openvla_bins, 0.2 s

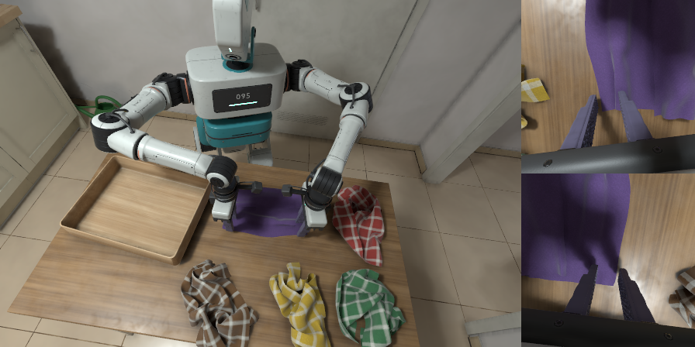R -93 153 838, 0 61 79, -16 78 -60, 34. L 128 170 841, -12 58 80, -3 -81 58, 35. Base. Camera 800, 6 -59 -80

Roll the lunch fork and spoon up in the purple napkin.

127 134 135 129 127 129 68 128 133 135 129 129 124 69 128 128 128
